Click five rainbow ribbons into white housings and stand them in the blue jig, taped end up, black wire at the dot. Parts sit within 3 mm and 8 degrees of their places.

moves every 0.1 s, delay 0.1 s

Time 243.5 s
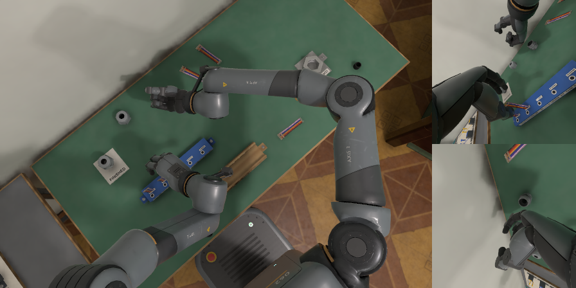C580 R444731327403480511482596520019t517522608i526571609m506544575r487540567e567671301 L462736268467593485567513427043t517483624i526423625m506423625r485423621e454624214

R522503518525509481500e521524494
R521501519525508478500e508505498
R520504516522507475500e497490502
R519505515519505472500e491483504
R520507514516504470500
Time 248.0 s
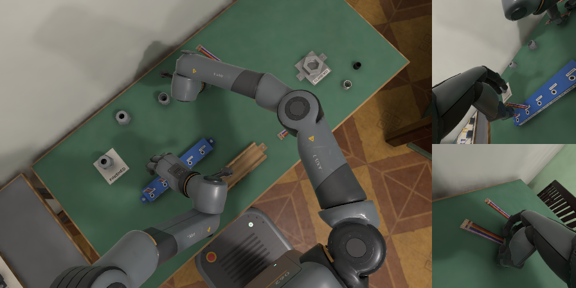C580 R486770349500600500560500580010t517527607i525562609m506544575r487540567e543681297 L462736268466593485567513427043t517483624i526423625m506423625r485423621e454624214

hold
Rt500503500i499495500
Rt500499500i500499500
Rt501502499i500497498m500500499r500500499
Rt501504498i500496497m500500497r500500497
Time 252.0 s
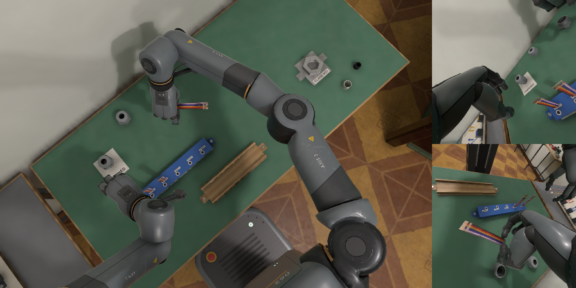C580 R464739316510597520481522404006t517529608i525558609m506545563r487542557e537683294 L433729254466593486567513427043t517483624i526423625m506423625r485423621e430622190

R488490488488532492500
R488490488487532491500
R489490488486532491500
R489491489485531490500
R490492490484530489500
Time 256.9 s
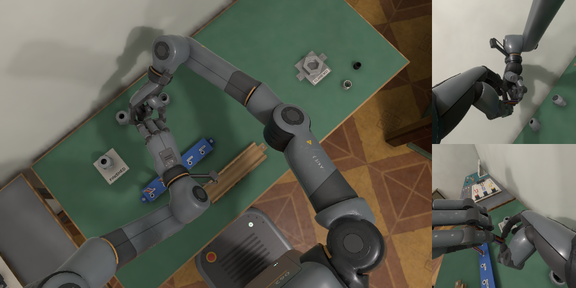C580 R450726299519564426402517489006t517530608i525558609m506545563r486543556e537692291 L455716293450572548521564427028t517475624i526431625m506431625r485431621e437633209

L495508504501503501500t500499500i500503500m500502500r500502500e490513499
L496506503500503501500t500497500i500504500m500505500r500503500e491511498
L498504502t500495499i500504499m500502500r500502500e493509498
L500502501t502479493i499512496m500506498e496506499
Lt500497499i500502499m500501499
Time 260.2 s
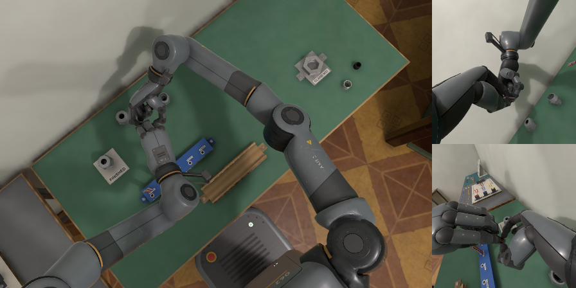C580 R450726299519564426402517489006t517530607i525558609m506545563r486543556e537692291 L452719295455575550520562424000t517462624i524446625m506447625r487448621e428641205

Lt506464480i499517490m500509494
Lt505468482i499518490m500510494
Lt505468483i498520490m500512494r500501500
Lt505470483
hold
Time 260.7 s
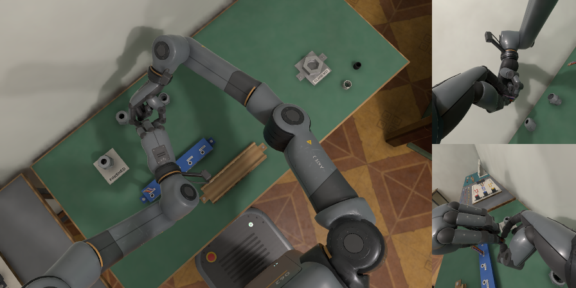C580 R450726299519564426402517489006t517530608i525558609m506545563r486543556e537692291 L452720295455575550520562424000t516457622i524446624m506445624r487450621e428641205

hold
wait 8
Rt500503499i500497499
Rt499500500i500499500 Lt506470484m500513493
Rt500499500i500501500
Rt500498500i500502500
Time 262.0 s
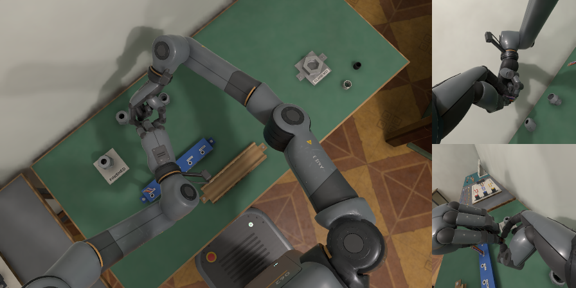C580 R450726299519564426402517489006t517529608i525558610m506545563r486543556e537692291 L452720295455575550520562424000t516457622i524446624m506445624r487451621e428641205

Rt500497500i500503500 L500499499
Rt501494500i501508500m500499504r500499503
Rt500495500i501509499m500500506r500497506
Rt501498500m500500506r500498507
Ri500503500m500500506r500498507
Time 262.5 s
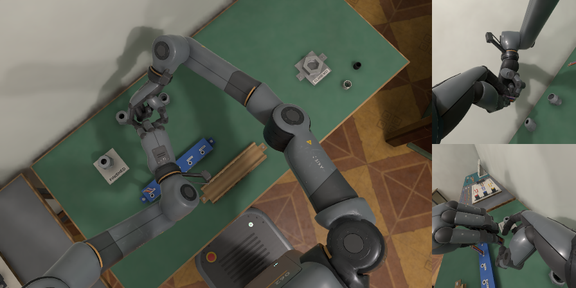C580 R450726299519564426402517489016t517523608i526567609m506545567r487541560e537692291 L452719295455575550520562424000t516457622i524446624m506445624r487451621e428641205

Rt500501500m500500505
Rm500499505r500500503
hold
Rr500500501
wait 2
R500498502 L501500499
R499495505 L501500497
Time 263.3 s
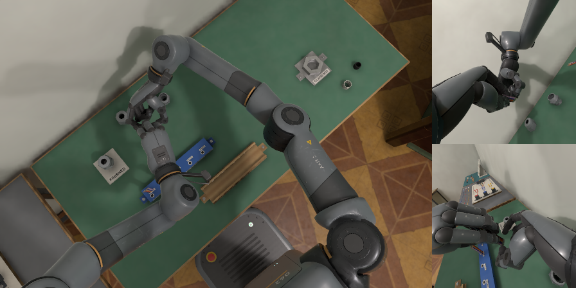C580 R450726299519564426402517489015t517524608i526568609m506544575r487540567e537692291 L452719295455575550520562424000t516457622i524446624m506445624r487451621e428641205

R498494509501498502500 L502500493499499499500
R499495511503496506500 L502503490498498498500
R500498509505492511500 L506509487494494497500
R502504508507489517500 L511517484489490496500
R503511506511486523500 L515527482483485494500e512507516
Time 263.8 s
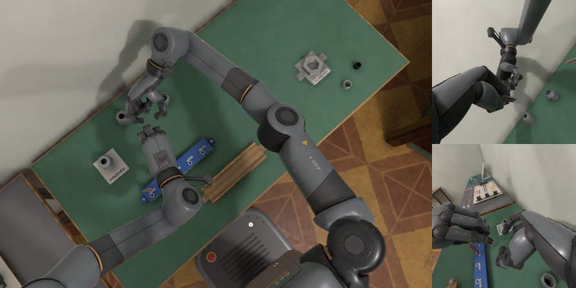C580 R450724303518569430402509484015t517524608i526568609m506544575r487540567e533689290 L454721290456578544525558423000t516457622i524446624m506445624r487451621e427642204

R505516504513483526500 L517534480479482492500t507471485m500514493e515511520
R505517503514482527500 L519537480478480493500e518517524
R503517502515483528500 L518538480478480494500e518522524
R502517502516484529500 L515536482481484495500e515524519
R502517502517485529500 L511531487486488496500e512522514
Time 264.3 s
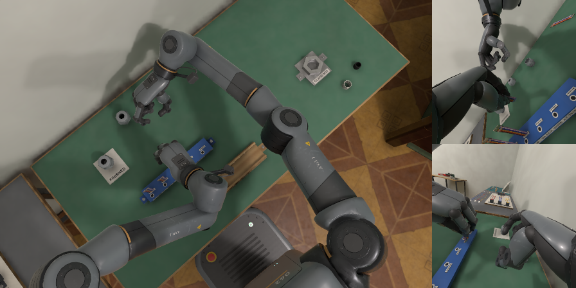C580 R451733307497587451416471453015t517524608i526568609m506544575r487540567e537694290 L463740278460591499557524421000t517458622i524446624m506446624r487451621e435650215

R501515503517485528500 L506525493492492498500e509518510
R501513503517486528500 L503518497497496499500
R500512503518487528500 L501512498499499500500
R500511503519488528500 L500507499
R499508503518489525500 L500503500
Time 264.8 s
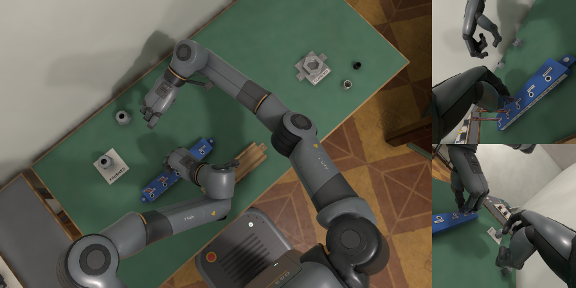C580 R450741309459587474454456423015t517524608i526568609m506544575r487540567e544703289 L466752274465591481567511427000t517458622i524446624m506446624r487451621e439659220

R500507503515491521500
R499505502511494516500 L499500500
R499503501507496510500
R500501500504498504500
hold
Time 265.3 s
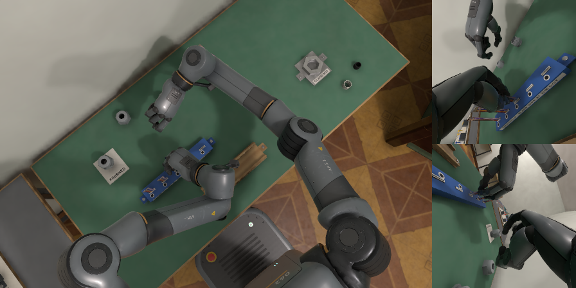C580 R449744311433573487480465408015t517524608i526568609m506544575r487540567e549708287 L466753274464591481567511427000t517458622i524446624m506446624r487451621e439659220

R500500500500500500500
hold
hold
hold
hold
L499501499500501499500
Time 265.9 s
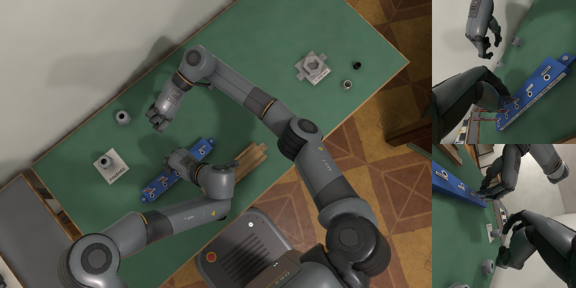C580 R449744311432572487481466408015t517524608i526568609m506544575r487540567e549708287 L466753274464591481567511427000t517458622i524446624m506446624r487451621e439659220

L498502499500502498500
L498502499500502498500
L499502499501502498500
L499501499
hold
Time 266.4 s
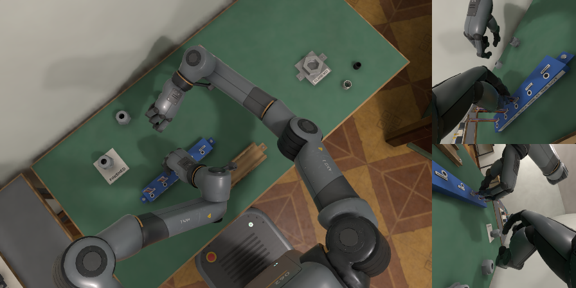C580 R449744311432572487481466408015t517524608i526568609m506544575r487540567e549708287 L465754274467593482565509425000t517458622i524446624m506446624r487451621e438659219

hold
hold
Lt506471485m500514492
L500500500
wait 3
L500501500500501500500
hold
L500502500
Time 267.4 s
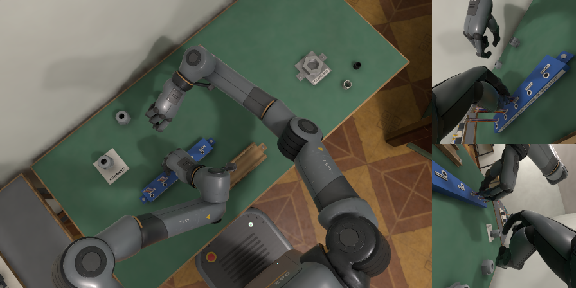C580 R449744311432572487481466408015t517524608i526568609m506544575r487540567e549708287 L465754274466593483564509424000t517458623i524446624m506446624r487451621e437659219

L500503500
hold
L500501500
hold
hold
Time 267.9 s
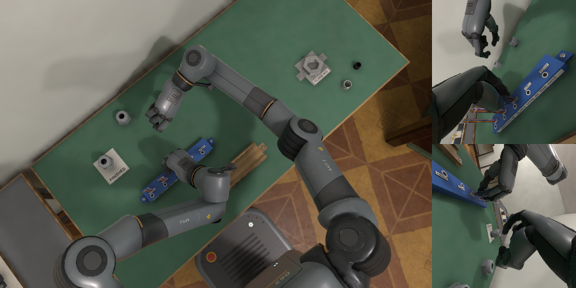C580 R449744311432572487481466408015t517524608i526568609m506544575r487540567e549708287 L465755274466593483564509424000t517458623i524446624m506446624r487451621e437660219

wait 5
L500501500
hold
L500502499
L500503498
L501505498
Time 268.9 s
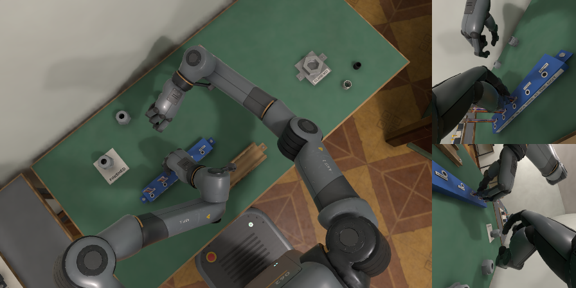C580 R449744311432572487481466408015t517524608i526568609m506544575r487540567e549708287 L465756274466593483564509424000t517458622i524446624m506446624r487451621e437660219

L500507497
L500509497499501500500
L500512496
L500514495
L499516495t505468482m500510495
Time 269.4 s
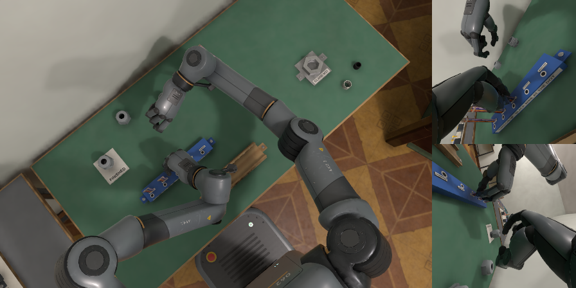C580 R449743311432572487481466408015t517524608i526568609m506544575r487540567e549708287 L465756273465592484564511424000t516458622i524446624m506446624r487451621e438661219

L499518494
L499519494
hold
L498517494t507472484i498521490m500514494
L498517494e503506502
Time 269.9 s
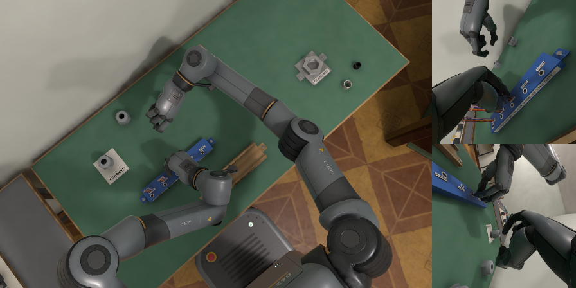C580 R449743311432572487481466408015t517524608i526568609m506544575r487540567e549708287 L466757273465592485564512424000t514454621i524444625m506442625r487451621e438662219

hold
hold
hold
hold
hold
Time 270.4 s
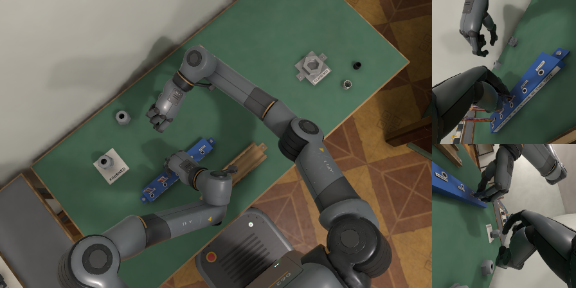C580 R449743311432572487481466408015t517524608i526568609m506544575r487540567e549708288 L466758273465592485564512424000t514453620i524443625m506442626r487451621e438661220

hold
L499515494
hold
L500513494
L501510494
L501507496
L501504497
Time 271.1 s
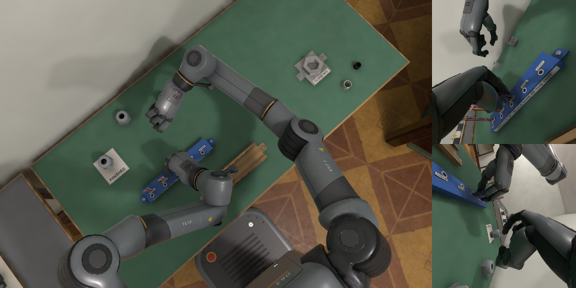C580 R449743311432572487481466408015t517524608i526568609m506544575r487540567e549708288 L466757273465592485564512424000t514453620i524443625m506441626r487451621e438661220

L501502498
R500499500 L501502498
L501502498
hold
hold
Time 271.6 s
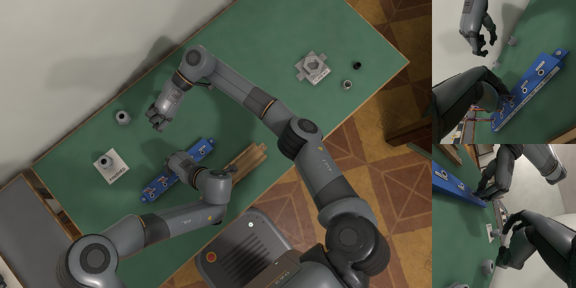C580 R449743311432572487481466408015t517524608i526568609m506544575r487540567e549708288 L466757273466592484564510424000t515453620i524443625m506441626r487451621e438661220

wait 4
L501502498t503486494i499512496m500508497
L501502499t501500500i500501500m500501500
Lt500501500i500499500m500499500r500499500
L500502499t500501500i500499500m500498500r500498500
Lt500501499i500498499m500498499r500497500
Lt500502499i500498499m500497499r500496500
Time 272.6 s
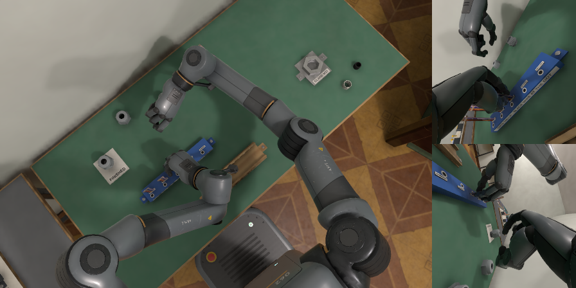C580 R449743311432572487481466408015t517524608i526568609m506544575r487540567e549708288 L466757273466592483564510424000t514456621i525440626m506440626r487450621e438661220

Lt501510501i501495499m500496499r499492500
Lt502512503r499488500
Li500498500m500499499r499492500
Lt501506502r499494500
hold
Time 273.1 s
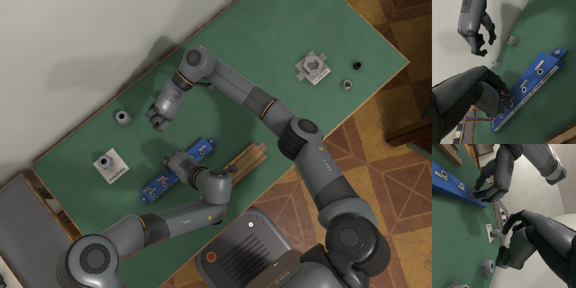C580 R449743311432572487481466408015t517524608i526568609m506544575r487540567e549708288 L466757273466592483564509423015t516466622i525436625m506435625r486439621e438661220

Lm500501500
hold
hold
R502501502503498500500t500498500i500503500 L501498500t501506500i500495500m500494500r499494500
R504502504507496500500 L501495500t501512500i501489500m500489500r499490500
R508502508513492501500t500498500 L501489501t500513500i501488500m500488500r499489500
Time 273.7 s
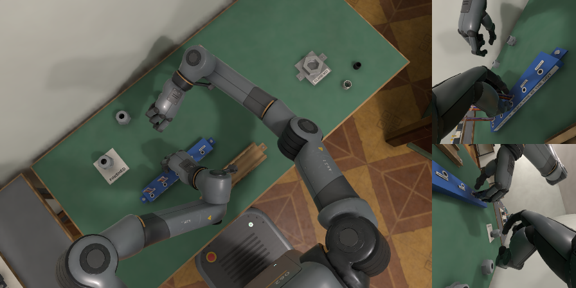C580 R449744311432572488482467407016t517524608i526569609m506544575r487540567e549707288 L466757273466592483564509423018t516470623i525436625m506436625r486435621e438661220

R511503511519488501500 L502483502t500509500r499492500
R514504515524484501500 L505475504m500496500e502484499
R516505517526482500500 L507469506
R518505518526480500500 L508467507
R518506519526478499500 L508469506
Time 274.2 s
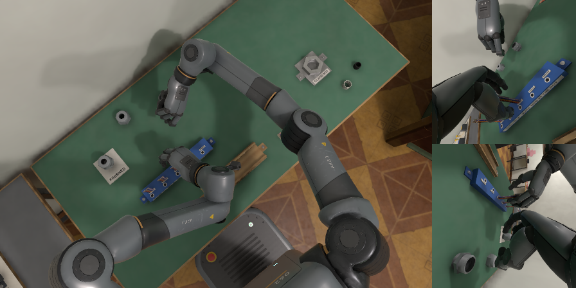C580 R455746318432573498506503400019t517522608i526571609m506544575r487540567e550701292 L468746275466593483564509423042t517482623i526424625m506424625r485424621e438654219

R518506520525477498500 L505476505
R518505520523476498500 L503485503
R519505521522475497500 L502493501
R519505521522475496500e502489505
R519506522521474495500
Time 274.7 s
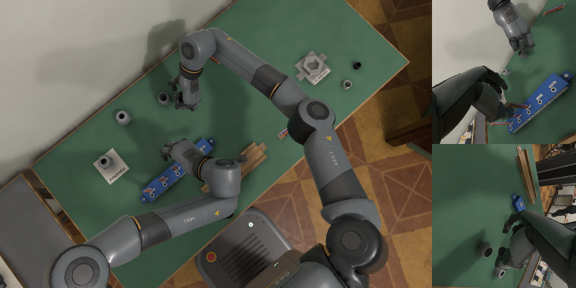C580 R464749328432574503543542420019t517522608i526571609m506544575r487540567e552693296 L471735277466593483564509423043t517483623i526424625m506423625r485423621e438649218

R518505522519473494500
R519505523518473492500
R519504523517473491500
R520504523515473489500 L500500500
R520504523514473488500
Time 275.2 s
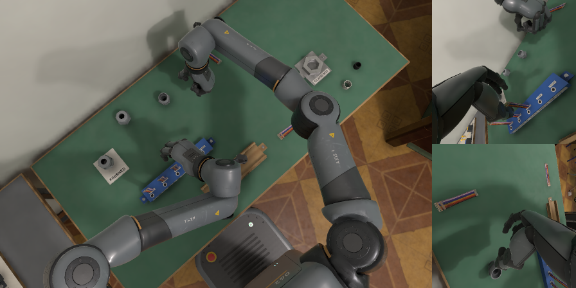C580 R476752342442581498579556476019t517522608i526571609m506544575r487540567e553687297 L471735277466592483564509423043t517483623i526424625m506423625r485423621e438649218

R520505524513472487500
R520505524512472485500
R520505524511473483500
R519505523510474482500
R519506522508476481500
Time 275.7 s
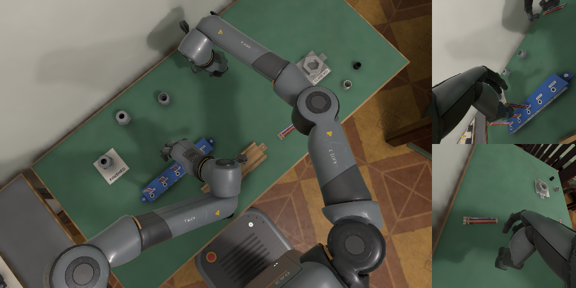C580 R487756355467594494589533532019t517522608i526571609m506544575r487540567e551681298 L471735277466592483564509423043t517483623i526424625m506423625r485423621e438650218

R518507521507478482500
R514509517505482485500
R510510512504488489500
R505509507503493493500
R503507503
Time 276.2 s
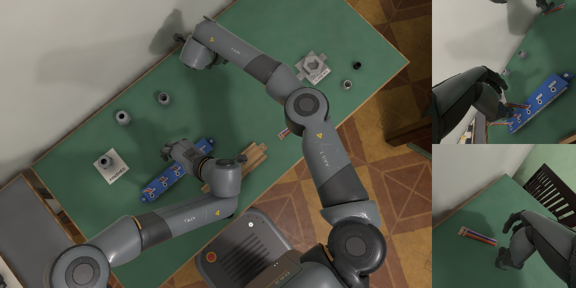C580 R497760365497600499575503566019t517522608i526571609m506544575r487540567e546681297 L471735277466592483564509423043t517483623i526424625m506423625r485423621e438650218

hold
R500501499500500500500
hold
hold
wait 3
R500503500
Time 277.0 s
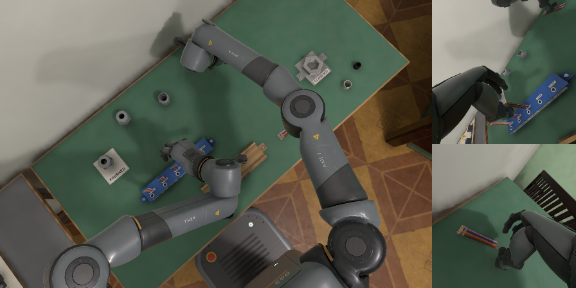C580 R498762366500600500574500568019t517522608i526571609m506544575r487540567e545682297 L471735277466592483564509423043t517483623i526424625m506423625r485423621e438650218

R500506501
R500511501
R500514501
R499513501501500500500
R500510501
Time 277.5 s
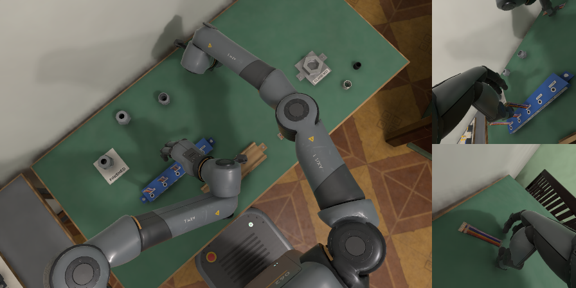C580 R498767366500600500574500568019t517522608i526571609m506544575r487540567e542685295 L471735277466592483564509423043t517483623i526424625m506423625r485423621e438650218

R500507500
R500504500
hold
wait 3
Rt500505500i499495500
hold
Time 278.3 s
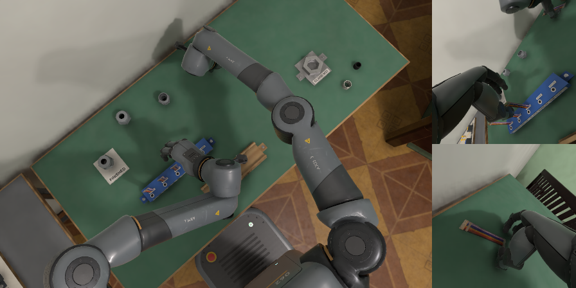C580 R497770367500600501574500568019t517522607i526571609m506544575r487540567e540687294 L471735277466592483564509423043t517483623i526424625m506423625r485423621e438650218

R500501500
Ri499495500
Ri499495500
Rt500502500i499495500
R500501500t500503500i499495500
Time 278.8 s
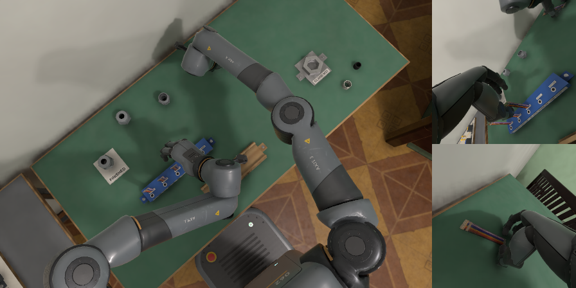C580 R497770367500600500574500568011t517527607i526564609m506544575r487540567e540687294 L471735277466593483564509423043t517483623i526424625m506423625r485423621e438650218

Rt500503500i499495500
Rt500503500i499495500
Rt500503500i499495500
Rt500499500i500499500
Rt501502499i500497498m500500499r500500499
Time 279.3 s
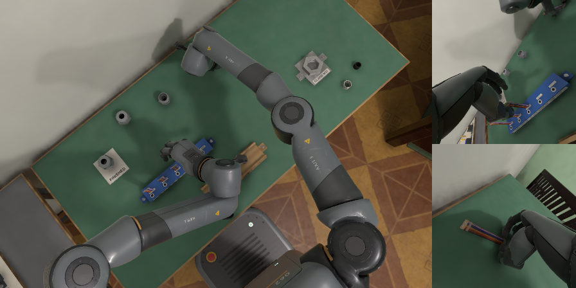C580 R497770367500600501574500568005t517529608i525558609m506544575r487540567e540687294 L471735277466593483564509423043t517483623i526424625m506423625r485423621e438650218

Rt501504498i500496497m500500497r500500497
Rt501505498
Rt501506498i500494497m500500497r500500497
Rm500500497r500500497
Rm500500497r500500497
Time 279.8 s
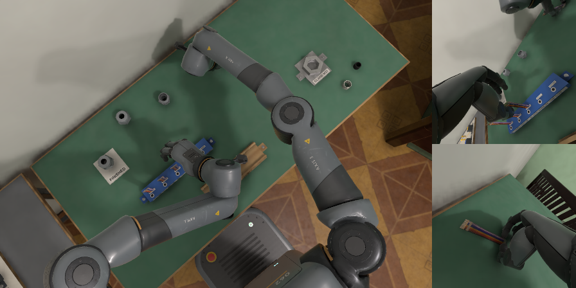C580 R497770367500600501574500568005t517529607i525558609m506544572r487540564e540687294 L471735277466593483564509423043t517483623i526424625m506423625r485423621e438650218

Rm500500497r500500497
hold
Rm500500497r500501497 Lt500502500i500498500m500498500r500498500
R500500500
R500497500 L499498503500498499500t500502500
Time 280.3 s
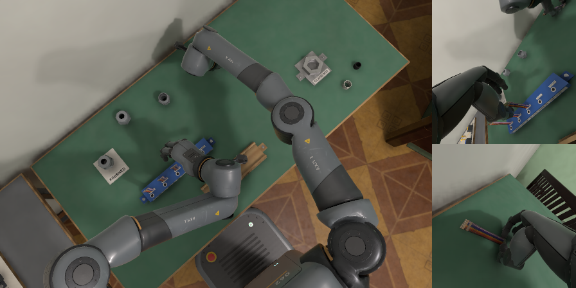C580 R497770367500600500574500568005t517529607i525558609m506544567r487541559e540687294 L471735277466593483564509423044t517483623i526423625m506423625r485423621e438650218

R500493500m500500497r500501499 L498494507499495497500
R498488500500498501500 L496487512497490494500
R495484499500494503500 L493480518496484490500e500497499
R491481497501489506500m500501499r500501499 L490476523495480485500e500497499
R486479494502483509500 L489476525495477481500
